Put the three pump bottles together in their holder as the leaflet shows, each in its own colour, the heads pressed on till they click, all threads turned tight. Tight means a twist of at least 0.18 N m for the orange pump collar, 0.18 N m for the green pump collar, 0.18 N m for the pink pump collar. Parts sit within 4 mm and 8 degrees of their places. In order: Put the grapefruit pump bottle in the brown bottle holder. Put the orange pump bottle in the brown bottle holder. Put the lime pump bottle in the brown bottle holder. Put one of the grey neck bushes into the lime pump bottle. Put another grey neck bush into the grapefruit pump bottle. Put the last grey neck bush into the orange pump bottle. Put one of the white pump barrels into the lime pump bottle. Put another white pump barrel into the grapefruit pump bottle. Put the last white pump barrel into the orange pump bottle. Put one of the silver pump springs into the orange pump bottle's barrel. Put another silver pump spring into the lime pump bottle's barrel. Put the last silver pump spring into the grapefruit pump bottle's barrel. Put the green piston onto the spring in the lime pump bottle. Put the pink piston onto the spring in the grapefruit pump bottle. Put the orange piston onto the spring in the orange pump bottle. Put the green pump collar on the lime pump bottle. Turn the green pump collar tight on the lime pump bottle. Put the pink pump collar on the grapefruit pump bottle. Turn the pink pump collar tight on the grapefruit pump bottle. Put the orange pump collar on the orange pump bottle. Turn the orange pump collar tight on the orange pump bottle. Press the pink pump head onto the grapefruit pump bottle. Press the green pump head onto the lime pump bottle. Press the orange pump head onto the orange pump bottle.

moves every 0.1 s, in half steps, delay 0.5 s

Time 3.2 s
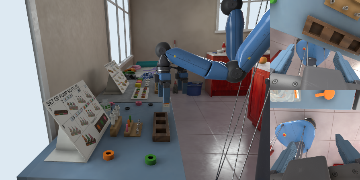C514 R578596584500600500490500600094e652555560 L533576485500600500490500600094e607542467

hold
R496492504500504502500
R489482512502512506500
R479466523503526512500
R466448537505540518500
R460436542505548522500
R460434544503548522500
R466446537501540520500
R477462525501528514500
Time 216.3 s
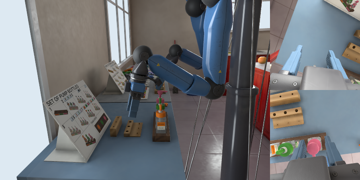C514 R530575542456590505508499600045e621548579 L494576441476597497486500599059e579555453

R465542605507480479500
R484544610507478479500
R506544610507476479500
R526542609506478477500
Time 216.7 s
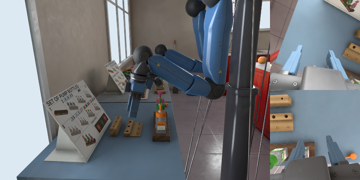C514 R516579557466594504496494600052e610553561 L494576441476597497486500599059e579555452

R542540607504478477500
R556540602505478479500
R564538595503480481500
R567534588503482481500
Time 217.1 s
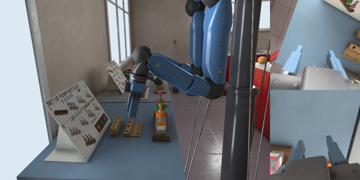C514 R508588581481598504479492597052e592555559 L494576441476597497486500599059e579555452

R559528573502486486500
R542520548502490489500
R525512526503494493500
R510504509501498496500
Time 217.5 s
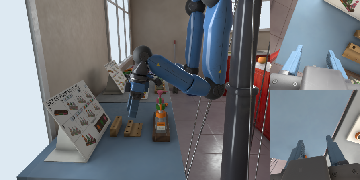C514 R518598607498600504459496591052e585555563 L494576441476597497486500599059e579555453

hold
hold
R500500500
B500500503
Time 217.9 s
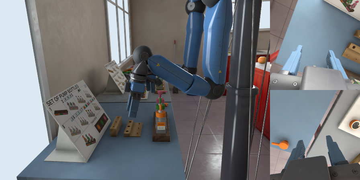C514 R529604621506600504450500587052e583555565 L494576441476597497486500599059e579555452

B501500513
B503499526
B504499539
B504499550
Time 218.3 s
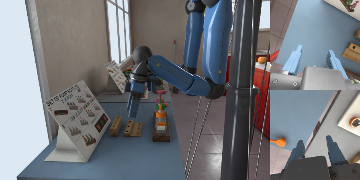C514 R529604622508600504450500587052e583555565 L494576441476597497486500599059e579555452

B505499560
B506498567
B507498571
B507499572
